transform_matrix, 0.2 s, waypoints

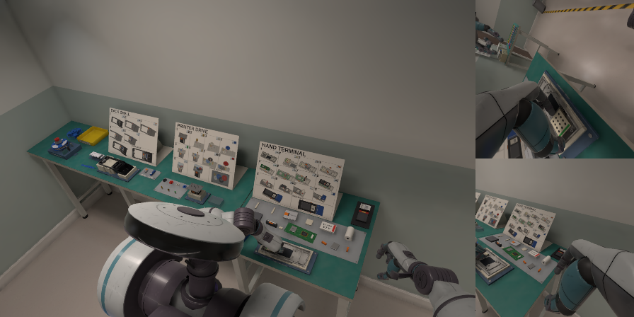R 554 -377 175, 3 40 -92, 95 26 15, 32, tips 21 22 153, 22 94 154, 9 55 92. L 561 57 43, 47 21 -86, 1 97 24, 32, tips 21 -22 153, 22 -94 155, 9 -54 93. Base. Camera -170 -356 1259, 63 44 -64, 47 -87 -13
right matrix: -0.299 0.954 0.032 0.554 0.878 0.262 0.401 -0.377 0.374 0.148 -0.915 0.175; gripper: 0.032; thumb: 0.021 0.022 0.153; index: 0.022 0.094 0.154; middle: 0.009 0.055 0.092
left matrix: -0.883 0.006 0.469 0.561 0.119 0.970 0.212 0.057 -0.454 0.243 -0.857 0.043; gripper: 0.032; thumb: 0.021 -0.022 0.153; index: 0.022 -0.094 0.155; middle: 0.009 -0.054 0.093
base: 0.000 0.000 0.000

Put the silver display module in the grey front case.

right matrix: -0.299 0.954 0.031 0.554 0.878 0.262 0.401 -0.377 0.374 0.148 -0.916 0.174; gripper: 0.031; thumb: 0.021 0.021 0.153; index: 0.021 0.094 0.154; middle: 0.009 0.055 0.093
left matrix: -0.883 0.005 0.469 0.561 0.119 0.970 0.213 0.059 -0.454 0.244 -0.857 0.043; thumb: 0.021 -0.023 0.153
